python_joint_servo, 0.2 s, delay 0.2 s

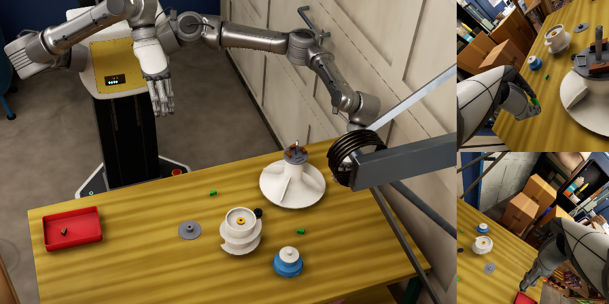R joints 118 39 -58 67 -100 103 -128, 614 12 528, 0 0 -100, 100 0 0, 104, tips 9 -10 133, 25 112 135, 7 113 135, -11 113 131. L joints 57 75 -47 71 110 -67 -44, 699 527 139, 2 1 -100, -68 73 -1, 8, tips 16 -33 134, 17 -66 135, 7 -49 68, -11 -46 61. Torso joints 627. Base. Camera 1824 -237 1544, -67 24 -70, 33 95 1
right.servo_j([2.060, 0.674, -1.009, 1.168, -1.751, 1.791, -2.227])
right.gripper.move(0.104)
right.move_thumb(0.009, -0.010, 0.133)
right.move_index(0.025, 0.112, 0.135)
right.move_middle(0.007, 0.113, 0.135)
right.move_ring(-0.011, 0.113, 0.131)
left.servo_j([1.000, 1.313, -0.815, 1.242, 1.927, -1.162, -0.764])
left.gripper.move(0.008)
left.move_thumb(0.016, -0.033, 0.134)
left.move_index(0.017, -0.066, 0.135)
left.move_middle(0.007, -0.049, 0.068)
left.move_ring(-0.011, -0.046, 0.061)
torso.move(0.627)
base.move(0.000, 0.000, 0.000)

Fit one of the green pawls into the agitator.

right.servo_j([2.058, 0.675, -1.009, 1.172, -1.752, 1.789, -2.224])
left.servo_j([1.017, 1.340, -0.733, 1.360, 2.093, -1.442, -1.049])
left.gripper.move(0.000)
left.move_thumb(0.017, -0.045, 0.131)
left.move_index(0.019, -0.055, 0.132)
left.move_middle(0.007, -0.048, 0.069)
left.move_ring(-0.011, -0.045, 0.061)
torso.move(0.628)
